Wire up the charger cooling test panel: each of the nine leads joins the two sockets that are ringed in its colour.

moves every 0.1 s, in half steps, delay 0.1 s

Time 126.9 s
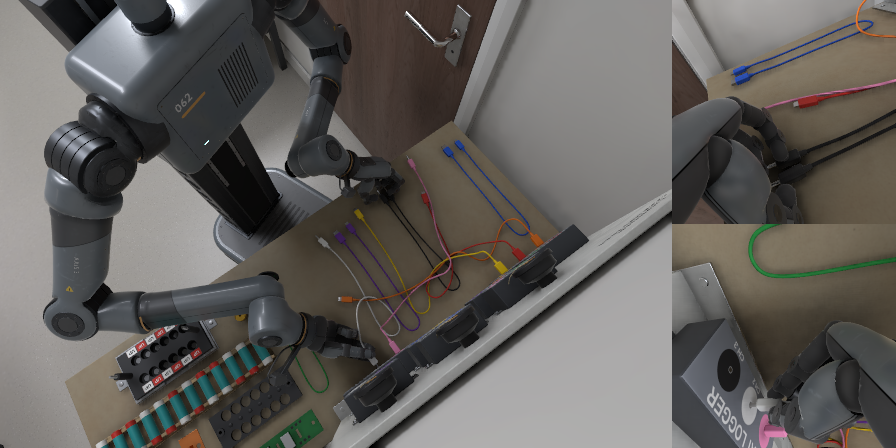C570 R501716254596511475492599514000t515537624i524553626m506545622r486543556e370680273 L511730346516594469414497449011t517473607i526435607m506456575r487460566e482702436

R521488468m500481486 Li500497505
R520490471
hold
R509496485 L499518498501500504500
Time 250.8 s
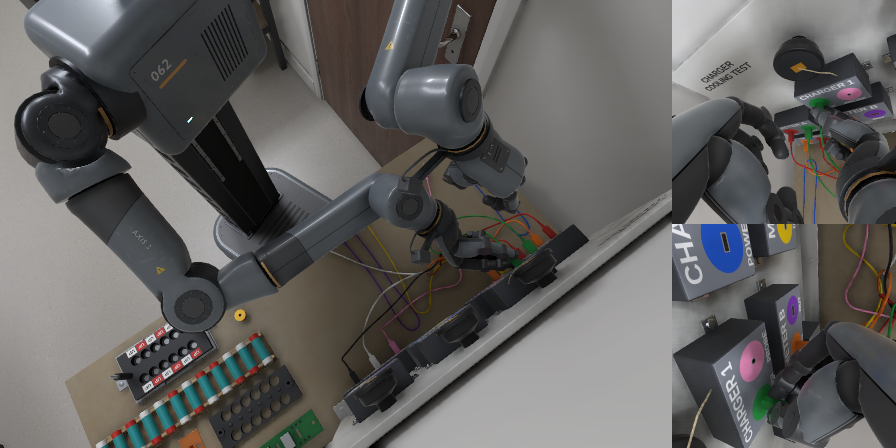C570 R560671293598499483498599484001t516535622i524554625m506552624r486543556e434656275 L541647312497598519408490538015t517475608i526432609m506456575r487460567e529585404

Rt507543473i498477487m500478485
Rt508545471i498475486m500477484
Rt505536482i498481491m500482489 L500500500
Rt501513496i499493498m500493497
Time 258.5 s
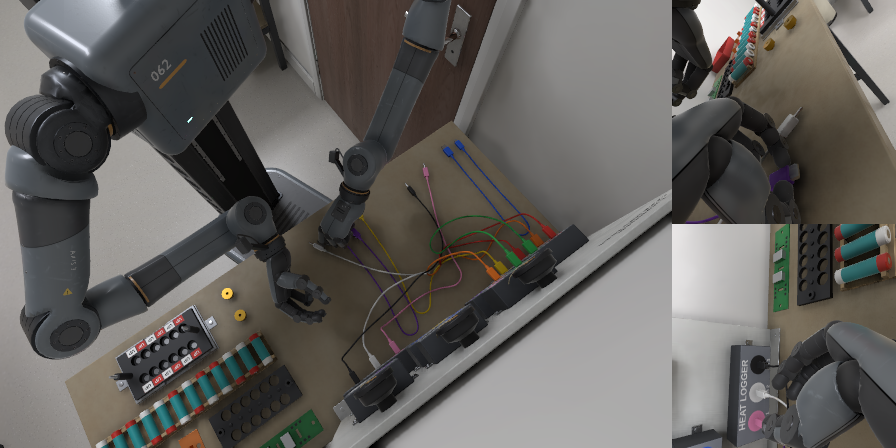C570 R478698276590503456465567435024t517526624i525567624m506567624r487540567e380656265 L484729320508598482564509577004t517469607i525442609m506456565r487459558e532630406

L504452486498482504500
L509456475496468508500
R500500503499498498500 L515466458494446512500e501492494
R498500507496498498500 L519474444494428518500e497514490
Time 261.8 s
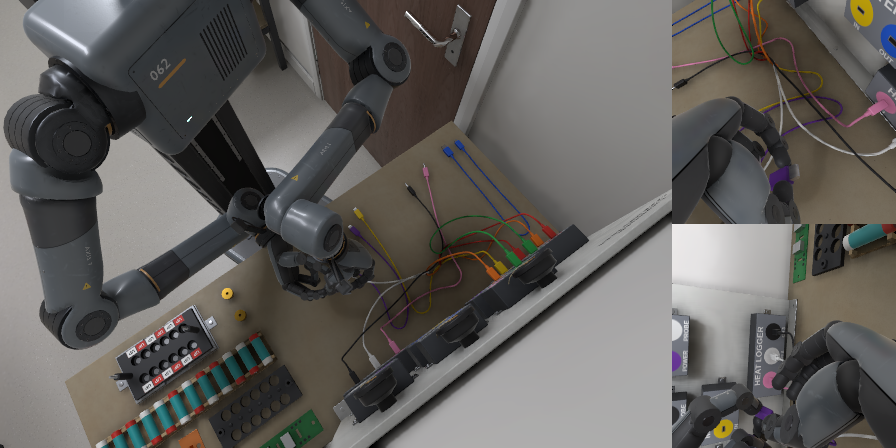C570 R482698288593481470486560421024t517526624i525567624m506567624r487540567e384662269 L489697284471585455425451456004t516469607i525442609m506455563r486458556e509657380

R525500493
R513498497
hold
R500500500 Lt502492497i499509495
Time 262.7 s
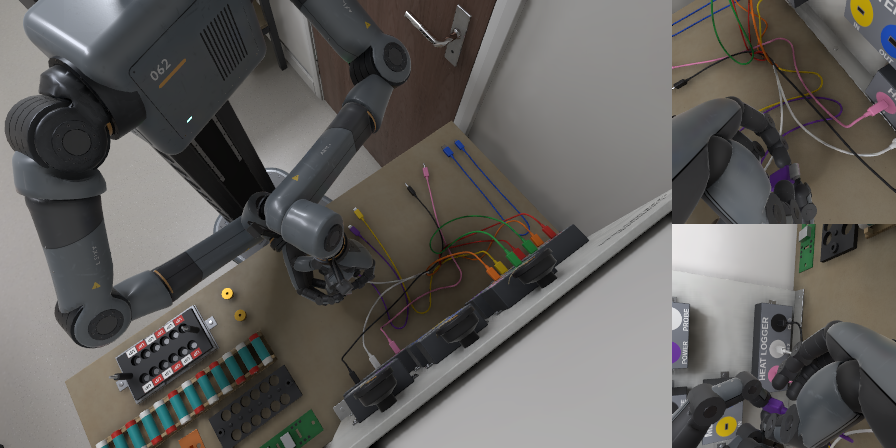C570 R488698286593481469486560421023t517527624i525567624m506567624r487540567e388664270 L489697284471585455425451456004t518469607i525442609m506455563r486457556e509657380

Rt500504500i500496500m500496500
Rt500504500i500496500m500496500
Rt500504500m500496500
Rt499500500i500496500m500496500
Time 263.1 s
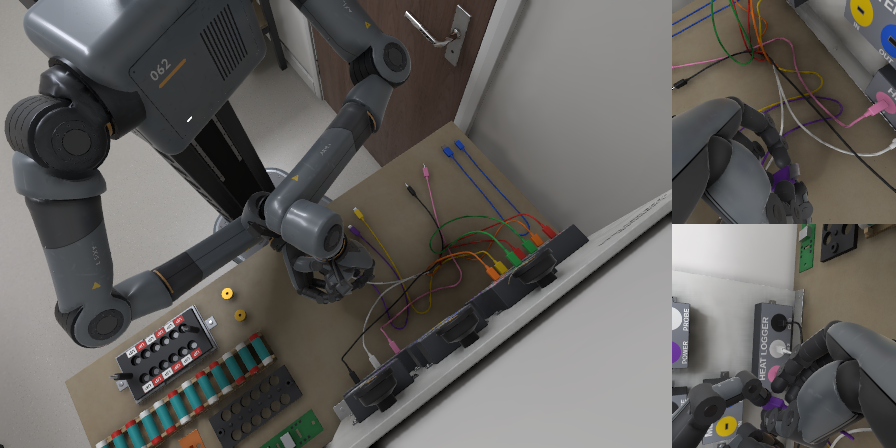C570 R488698286593481469486560421013t517532624i525562624m506562624r487540567e388664270 L489697284471585455425451456005t518470607i525442609m506455563r486457556e509657380

Rt500499500i500496500m500496500
Ri500496500m500496500
Ri500496500m500495500
Ri500499500m500495500
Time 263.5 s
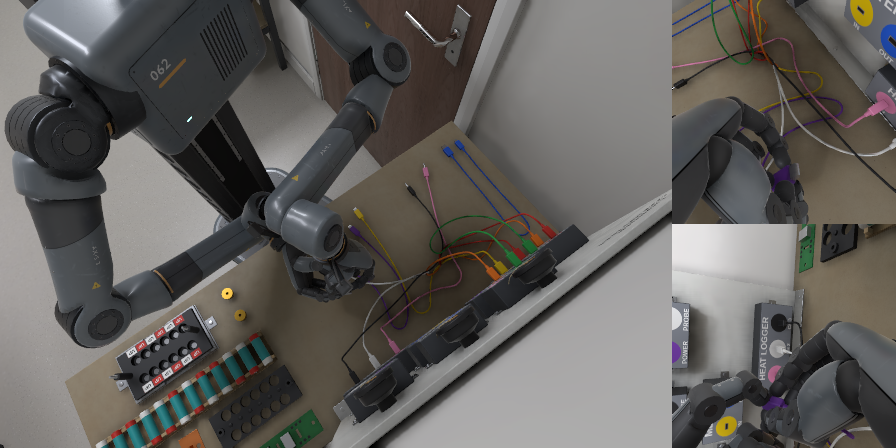C570 R488698286593481469486560421008t517532624i524558624m506557624r487540567e388664270 L489697284471585455425451456005t518470607i525442609m506455563r486457556e509657380

Rt500503500m500500499
Rt502518494i499493497m500495496r500500499
Rt504532486i499486494m500489493r500500497
Rt505539479i498481491m500483490
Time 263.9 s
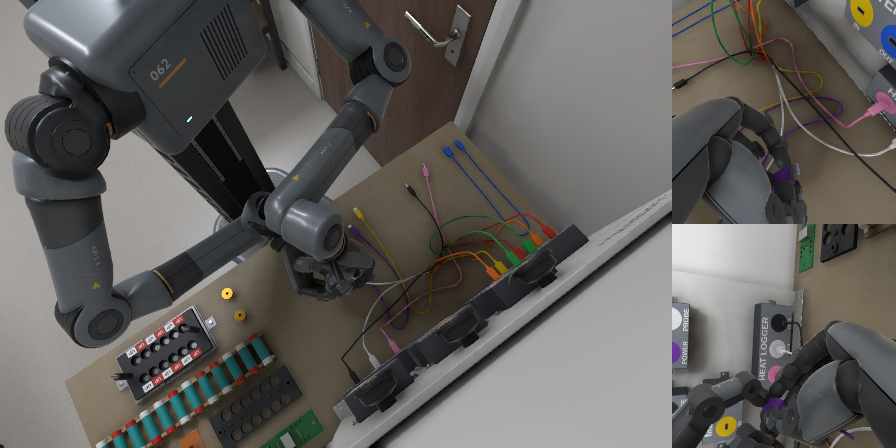C570 R488698286593481469486560421005t517534624i524557624m506555624r487540566e388664270 L489697284471585455425451456005t518470607i525443609m506455563r486457556e509657380

Rt505536481i498480491r500500497
R500500500m500482490r500500497
Rr500500497
Rr500500497
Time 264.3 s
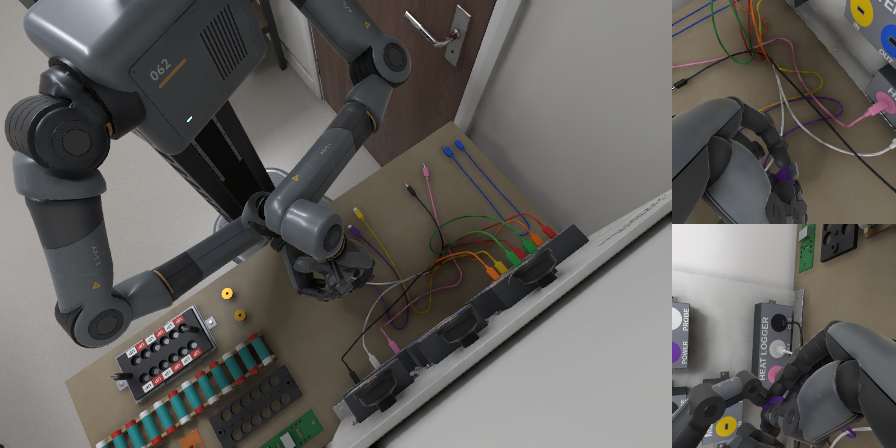C570 R488698286593481469486560421002t517537623i524556624m506554624r487540562e388664270 L489697284471585455425451456005t517470607i525443609m506455563r486457556e509657380

hold
Ri498480490r500501497
hold
hold
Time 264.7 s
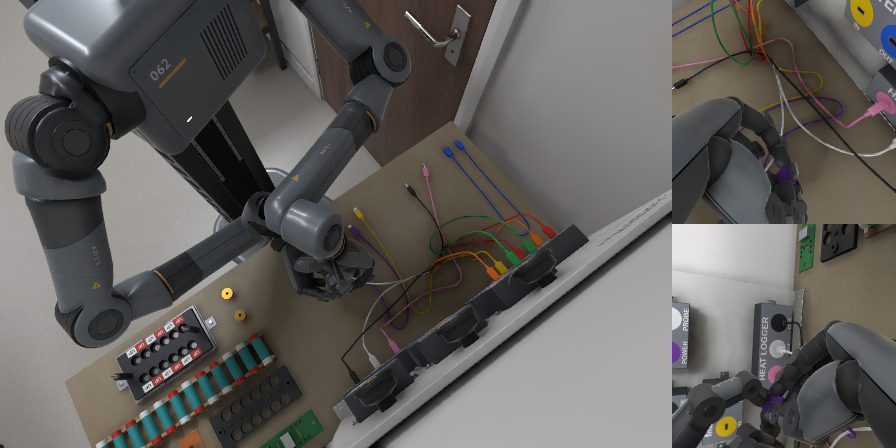C570 R488698286593481469486560421002t517537623i524556624m506554624r487541559e388664270 L489697284471585455425451456005t517470608i525443609m506455563r486457556e509657380

Rr500501499 Lt501498499i500502499
Lt501500500i500501500
Lt500501500i500499500
Lt500502500i500498500
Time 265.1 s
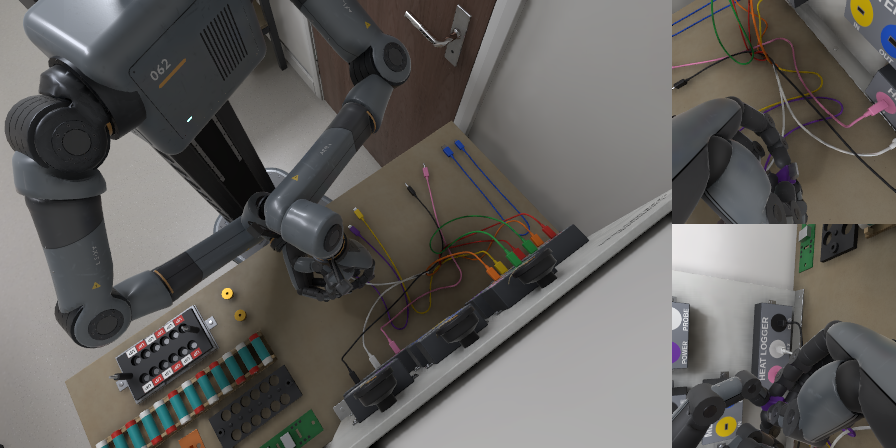C570 R488698286593481469486560421002t517537623i524556624m506554624r487542557e388664270 L489697284471585455425451456006t518471608i525442609m506455563r486457556e509657380

Lt500503500i500497500
Lt500503500i500497500
Lt500506500i501492500m500501504r500502504
Lt500503500m500502507r500503506
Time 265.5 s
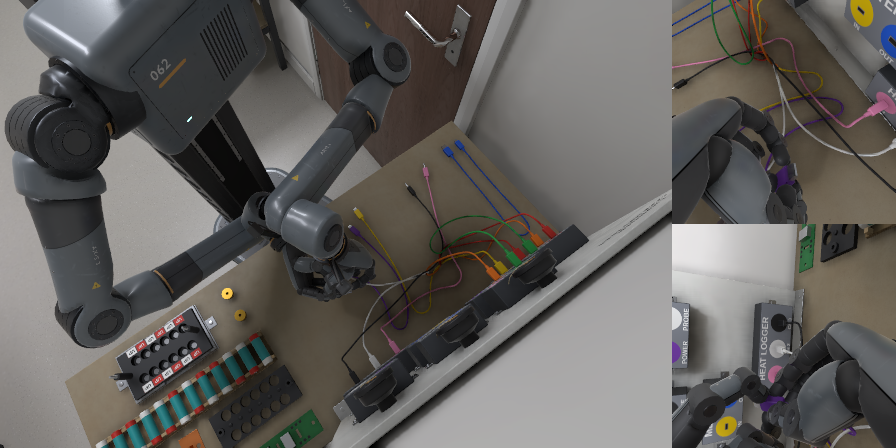C570 R488698286593481469486560421002t516537623i524556624m506555624r487542557e388664270 L489697284471585455425451456011t517474608i525439609m506455563r486457556e509657380

Lt500501500m500501508r500503507
Lt500499500i500498500m500500506r500501506
L501498502t500499500m500499505r500500504
L501496502
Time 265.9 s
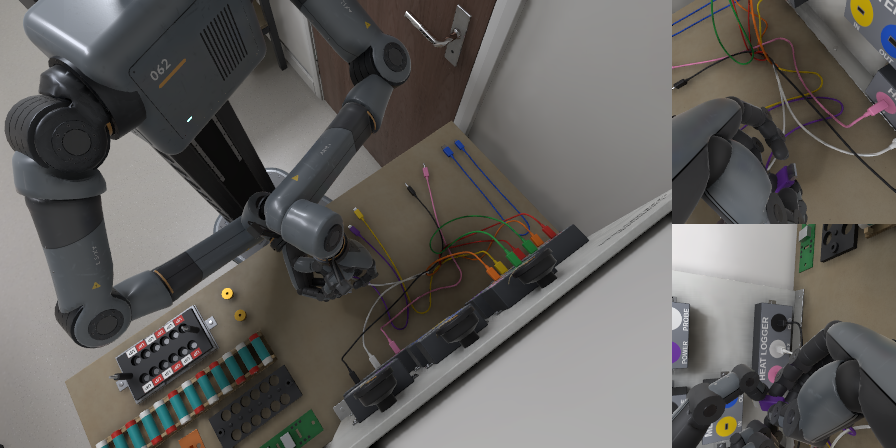C570 R488698286593481469486560421002t516537623i524556624m506555624r487542557e388664270 L489697284471585455425451456015t517476608i526432609m506456572r487460565e509657380

L505488506r500500502
L508472514r500500501
L511466517
L510472515
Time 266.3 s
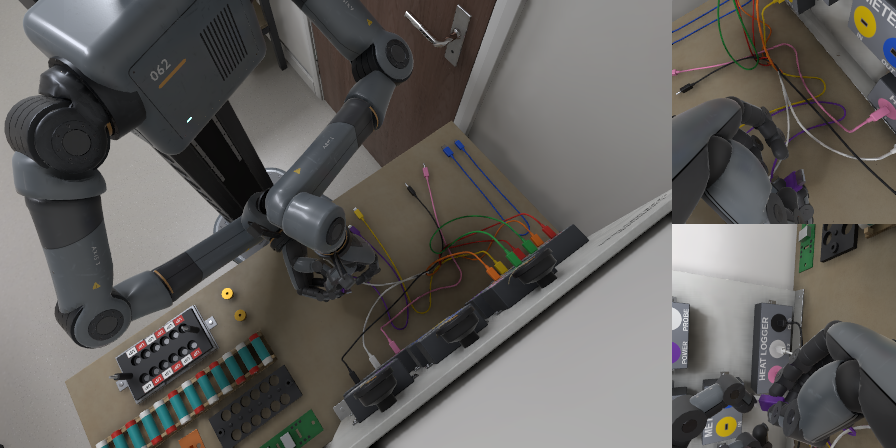C570 R488698286593481469486560421002t516537623i524556624m506555624r487542557e388664270 L491693286471585455425451456015t517476608i526432609m506456575r487460567e510657381

L506482511
L501492504
hold
hold
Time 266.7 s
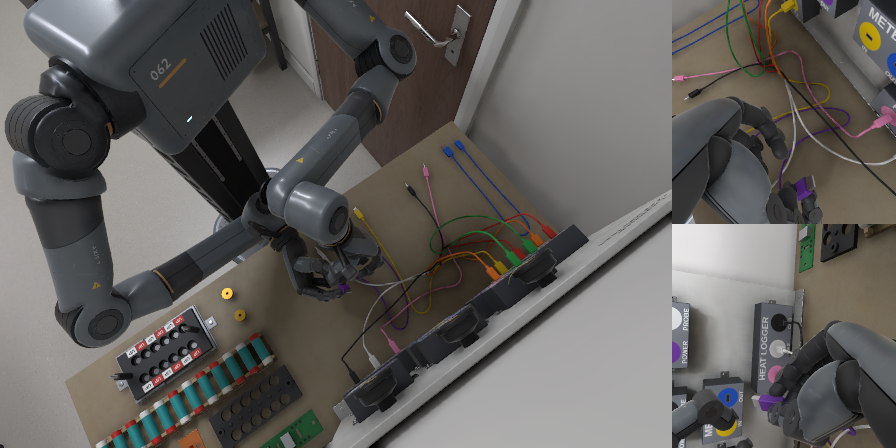C570 R488698286593481469486560421002t516537623i524556624m506555624r487542557e388664270 L492690288471585455425451456015t517476608i526432609m506456575r487460567e511656383

R515500503507498499500 L513496510498498497500t500498500i500501500
R535502508517498499500 L531488524494494492500t501495499i500505499m500500498r500500498
R568504515530496499500 L559478542488488489500t500498499i500502499m500501500r500499500e531498555
R596506518543494499500 L580470559484484482500t500495498i499505498m500500498r500500498e538496577
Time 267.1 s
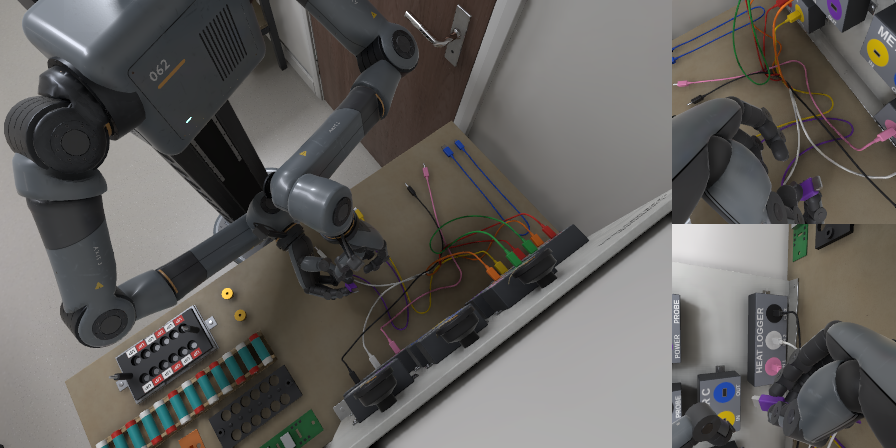C570 R493698287593483469488567426002t516537623i524556624m506555624r487542557e390664270 L496688291476584452424452455011t518473607i526435608m506456574r487460566e513657386

R610504520550492499500 L595466568481484479500t499501501i500498501m500500501r500500501e535494589
R610500520553490499500 L596466569481484479500e528492593
R606492515553490499500 L591466566481482479500t500503501e522488592
R601484509550492499500t507534482i498479490m500481488r500501499 L584470561482482481500e515488583
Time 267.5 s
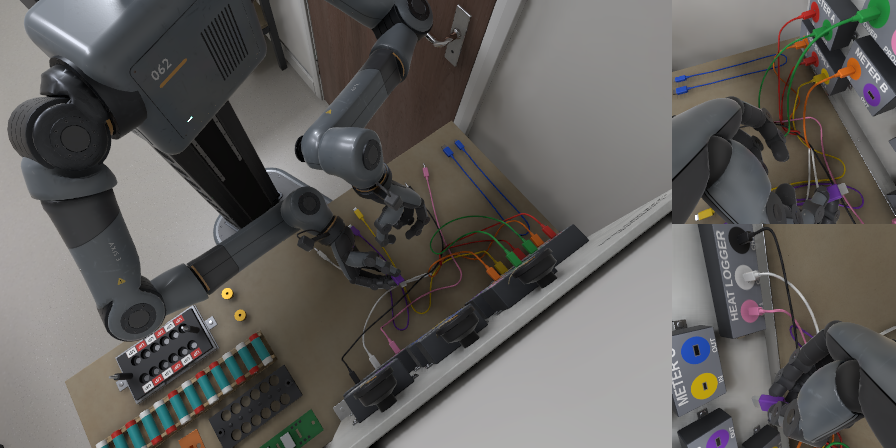C570 R517699292595493470493589455002t516537623i524556624m506555624r487542557e401667272 L517680305495578438424457452011t517473608i526434609m506456574r487460566e520655404

R599478506549492497500 L566476548488486484500e508490565
R594476502544492498500t506537480i498480491m500481489 L545484531491492489500e505490542
R578480492536494500500 L521494514e502494522
R557488485524494501500 L507498502
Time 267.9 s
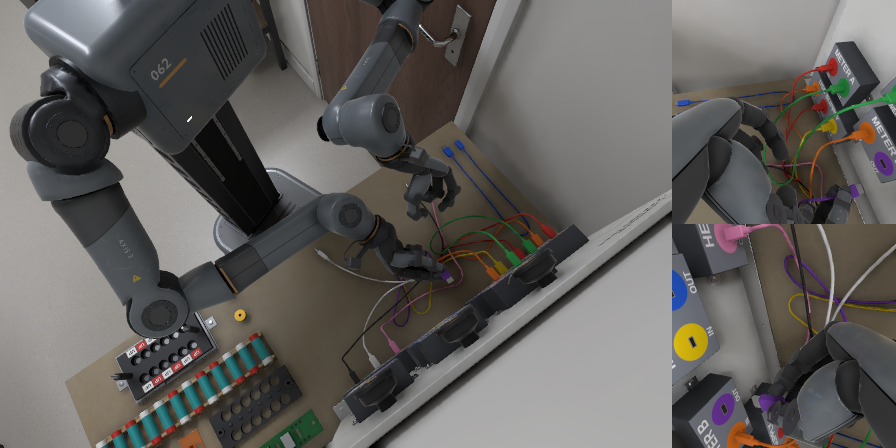C570 R538695293597501475496599487002t517537623i524556624m506555624r486543556e413666273 L531676314508572431424460449013t517474607i526434609m506456575r487460566e523653419

R533494484513496500500
R514498486
hold
hold
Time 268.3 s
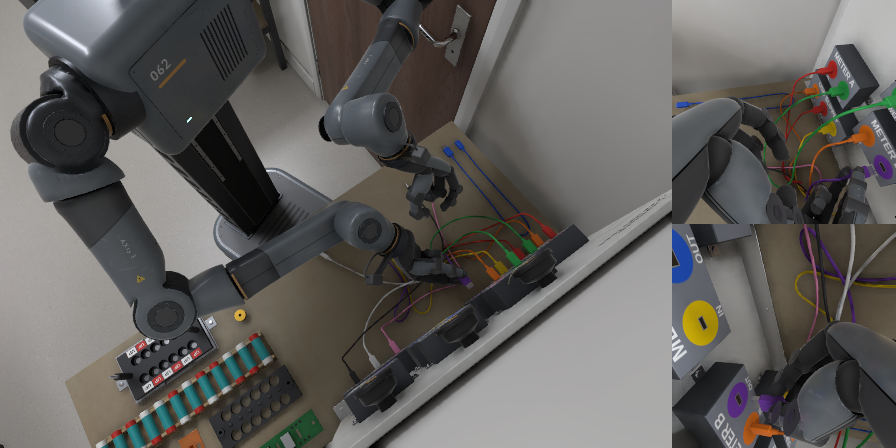C570 R544694290597503477496600496002t516537623i524556625m506555624r486543556e418663273 L531676314508572431424460449013t517474608i526434609m506456575r487460566e523653419

hold
R500500500
hold
Le478536495
L497500500e454568488
